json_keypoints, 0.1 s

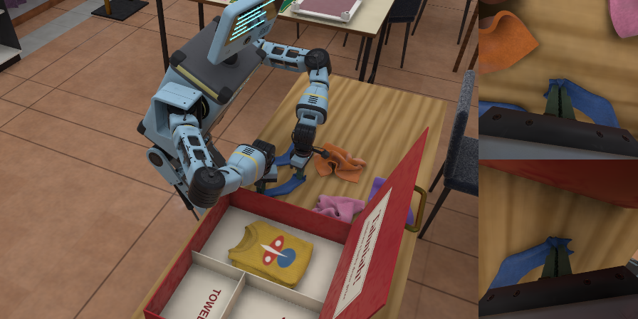R 351 -198 814, -1 1 -100, -88 -47 0, 3. L 456 -51 815, 0 0 -100, -9 -100 0, 3. Base. Camera 785 -1303 2056, -32 67 -67, 90 43 0
{"right": {"points": [351.8, -199.8, 934.3, 361.0, -192.9, 814.3, 340.4, -203.9, 814.3]}, "left": {"points": [455.1, -50.7, 934.6, 454.5, -62.3, 814.6, 456.5, -39.3, 814.6]}, "base": [0.0, 0.0, 0.000]}

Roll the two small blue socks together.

{"right": {"points": [351.9, -200.6, 932.2, 360.0, -194.2, 812.2, 340.5, -204.6, 812.3]}, "left": {"points": [455.0, -51.4, 932.5, 454.3, -62.5, 812.5, 456.2, -40.5, 812.5]}, "base": [0.1, -0.1, 0.000]}
